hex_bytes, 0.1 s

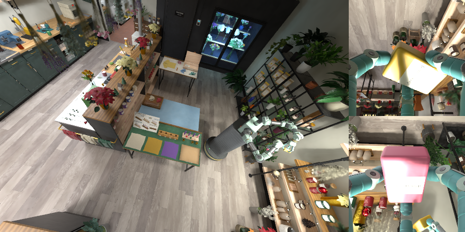R 1603 1344 491, 45 89 -6, 57 -23 79, 53, tips 0 -37 146, 29 16 145, -29 16 146. L 1835 1315 512, -3 89 -45, 90 22 39, 53, tips 0 36 146, 29 -15 146, -30 -16 146. Base. Camera 1896, 15 82 55, 98 -18 0

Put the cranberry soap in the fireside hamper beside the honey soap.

8098077F9800800800BBC80080080080080080080080080080A7FF7F6800800800BC080080080080080080080080080078682E7E1
